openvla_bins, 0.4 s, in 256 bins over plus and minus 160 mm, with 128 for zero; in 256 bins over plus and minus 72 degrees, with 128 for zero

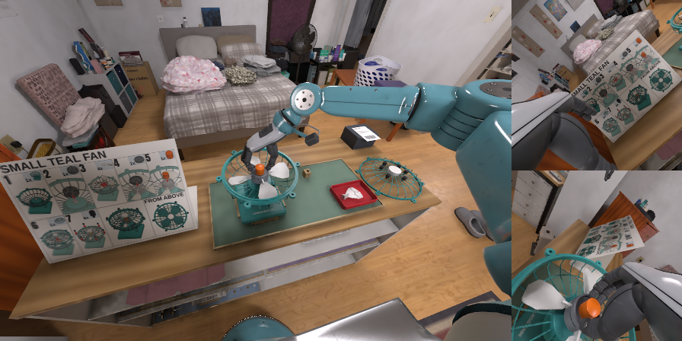R 14 -11 512, 1 70 71, -100 3 -2, 32, tips 15 24 124, 24 70 125, 7 70 125. L -467 144 184, 0 70 72, 25 69 -68, 96, tips 15 12 123, 21 -106 124, 4 -106 125. Base. Head -14 46. Camera 549, 0 -70 -72

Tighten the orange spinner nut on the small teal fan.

128 127 129 127 71 69 84 128 128 128 128 128 128 128 128 128 128 128 128 128 128 128 255 128 128 128 128 128 128 128 128 128 128 128 128 128 128
